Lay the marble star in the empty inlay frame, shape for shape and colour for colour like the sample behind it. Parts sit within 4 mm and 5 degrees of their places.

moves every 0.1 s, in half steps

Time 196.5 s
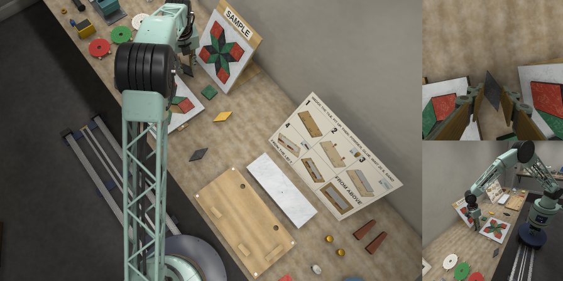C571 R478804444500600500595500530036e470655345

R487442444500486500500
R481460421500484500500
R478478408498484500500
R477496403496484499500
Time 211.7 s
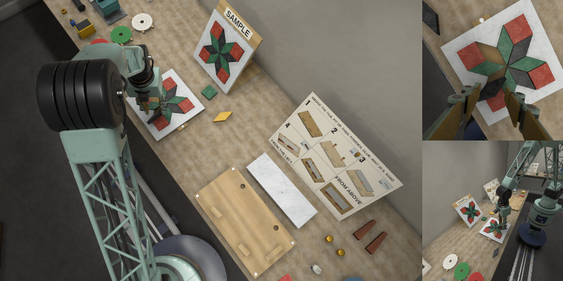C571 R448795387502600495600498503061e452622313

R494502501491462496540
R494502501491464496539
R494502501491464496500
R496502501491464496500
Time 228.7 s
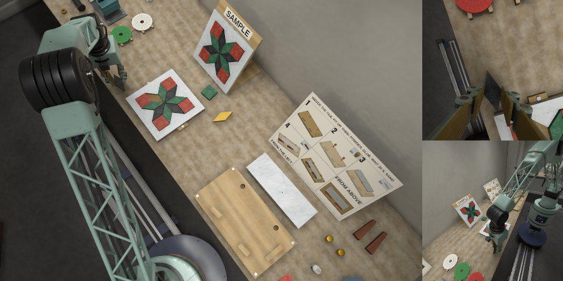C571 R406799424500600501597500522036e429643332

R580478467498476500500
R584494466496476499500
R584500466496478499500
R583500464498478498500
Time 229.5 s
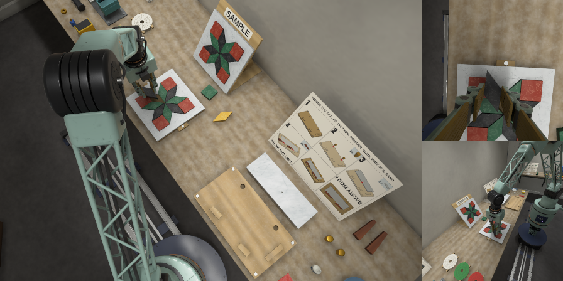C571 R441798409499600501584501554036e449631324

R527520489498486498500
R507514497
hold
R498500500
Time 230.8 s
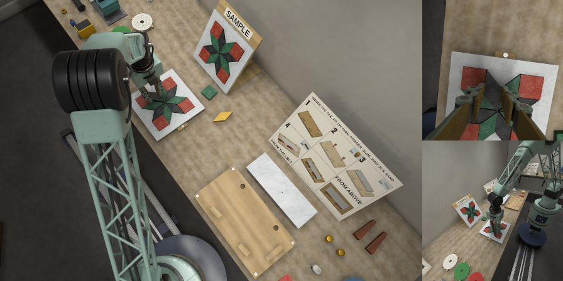C571 R444803408500600500580500559036e451633326

R500508500
R500506500
hold
hold
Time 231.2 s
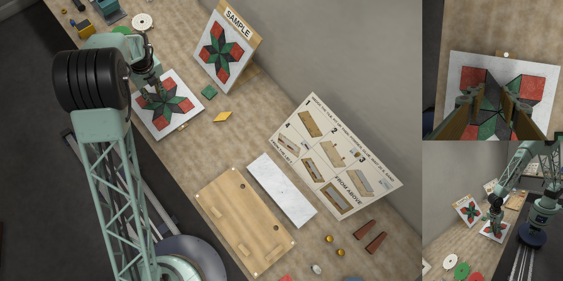C571 R444804408500600500580500560036e450634327

hold
R500500500500500502514
R500500500500500502510
hold
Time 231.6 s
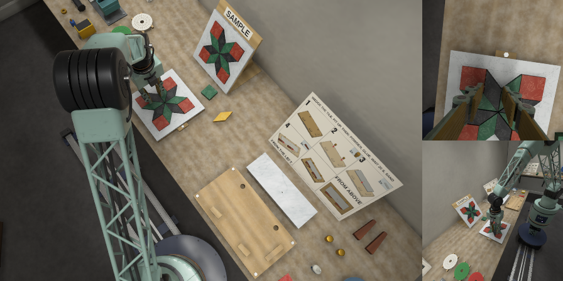C571 R444804408500600500580500560050e450634327

hold
hold
hold
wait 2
R500480500
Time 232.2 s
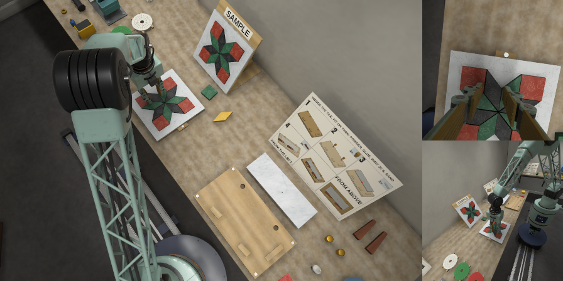C571 R444804408500600500580500560047e451634327

R500458500500500500540
R504430499500500498540
R509418496500500500540
R516410491500500500540
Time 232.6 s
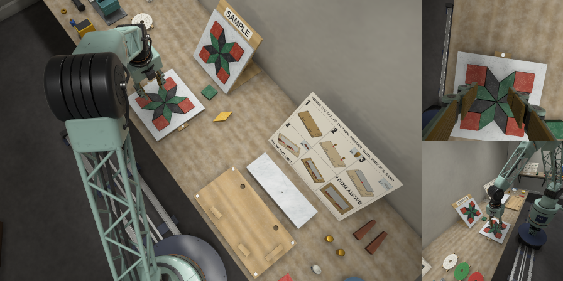C571 R445789407500600501580500560075e451628320

R521414486498500500540
R521426486498500500540
R518442489498500500540
R511468494498500500540
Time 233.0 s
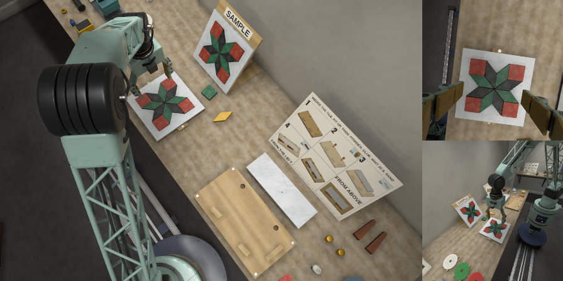C571 R450774405500600501580499560133e454620310

R504492499496500499540
R500504500498500500536
hold
hold
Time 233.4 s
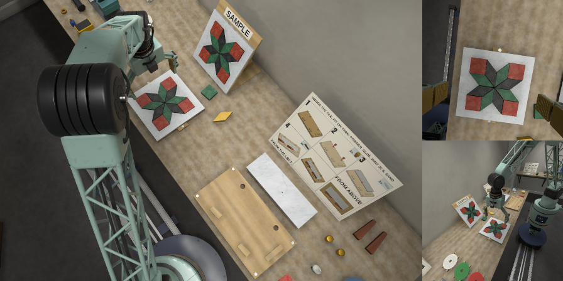C571 R450774404500600501580500560176e454620309

R500500502
hold
hold
hold
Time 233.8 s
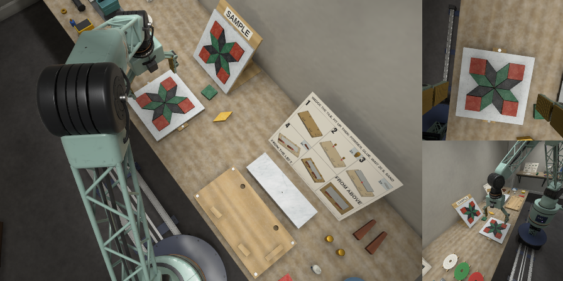C571 R450774405500600500580500560176e454620310

hold
hold
hold
hold
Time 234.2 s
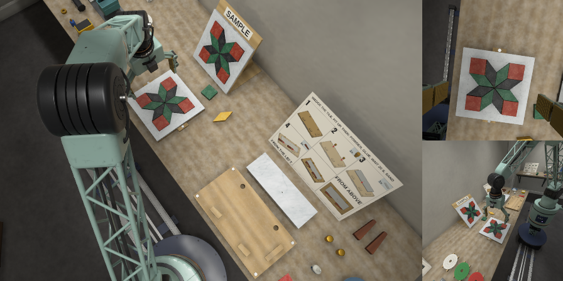C571 R450774405500600500580500560176e454620310

done
